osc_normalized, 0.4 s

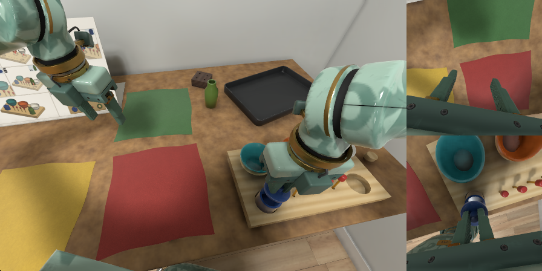R 350 -108 121, -1 0 -100, 26 -97 0, 15. L 421 292 166, 8 -1 -100, -1 -100 1, 64. Base. Head 11 51. Camera 196 15 442, 61 12 -78, 20 -98 0

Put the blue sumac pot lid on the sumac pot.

[0.007, -0.001, -0.091, -0.006, -0.007, 0.000, 0.82, 0.000, 0.000, 0.000, 0.000, 0.000, 0.000, -0.16, 0.000, 0.000, 0.000, 0.000, 0.000]
